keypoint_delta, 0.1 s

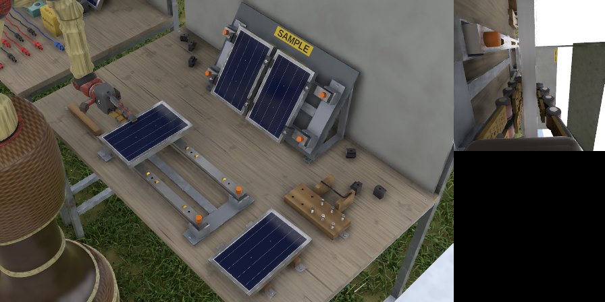R -313 1368 1426, 67 -1 -74, 0 -100 1, 21. Base. Camera 1475, 0 73 69, 100 0 0

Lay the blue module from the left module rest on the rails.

R523512476501476500500517500 B500500500
